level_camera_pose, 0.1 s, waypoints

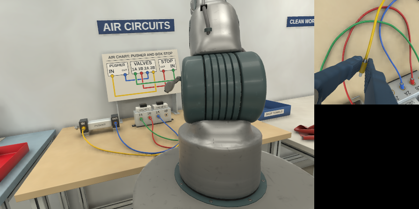R 146 277 833, -20 98 6, -92 -21 32, 12. Base. Camera 1230, -2 24 97, 100 8 0
R537569458480598506408479532012 B500500500

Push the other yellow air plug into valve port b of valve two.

R517572478483599498402483489000 B499501500
